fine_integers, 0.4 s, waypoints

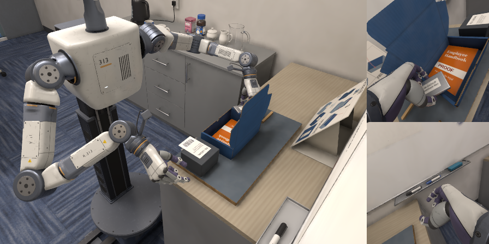R 551 -85 1057, 54 66 -53, 78 -63 0, 27, tips 15 18 124, 16 76 125, 6 43 74, -10 40 66, -21 39 59. L 434 482 943, -6 -10 -99, -88 47 0, 33, tips 14 -12 125, 15 -76 126, 7 -44 63, -10 -42 56, -22 -41 51. Camera 892 -464 1663, -52 57 -63, 73 68 1
55149,-8510,105710,-21953,-10479,-12211,2707,1514,1764,12409,1552,7594,12498,610,4349,7438,-1005,3975,6633,-2102,3921,5936,43367,48173,94272,15701,-25995,862,3311,1417,-1210,12456,1527,-7604,12551,654,-4439,6291,-1028,-4182,5594,-2179,-4140,5085

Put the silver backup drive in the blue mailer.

55165,-8500,105693,-21952,-10483,-12206,2680,1514,1782,12453,1552,7609,12501,687,4359,7411,-1011,3982,6649,-2153,3918,5894,44430,41085,92703,14620,-26570,868,1799,1676,-3674,12066,1776,-5261,12034,655,-4391,6313,-1052,-4206,5579,-2126,-4099,5128
